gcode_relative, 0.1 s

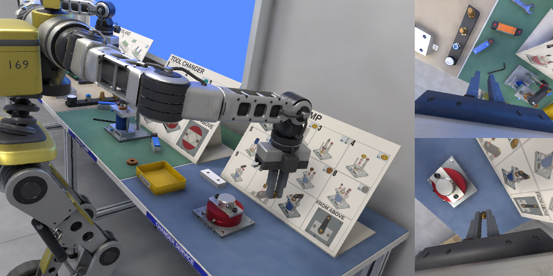R 364 -585 125, 1 0 -100, 94 -35 1, 12. L 311 319 198, -1 1 -100, 34 -94 -1, 19. Base. Camera -252 -1067 567, 58 71 -40, 80 -58 12

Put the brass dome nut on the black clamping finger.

T1 G91 G1 X-2.5 Y19.7 Z2.4 A-0.2 B0.4 C4.4 S0.1
